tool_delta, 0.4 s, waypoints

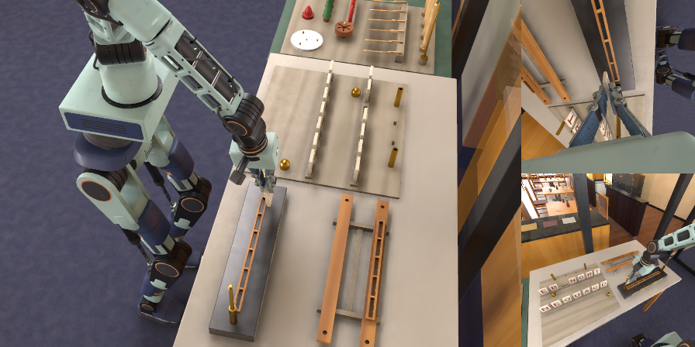R 15 1025 801, 18 97 15, -97 14 20, 7. Base. Camera 1145, 0 77 63, 100 0 0

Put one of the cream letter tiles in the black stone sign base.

R506520508499501500493 B500500500
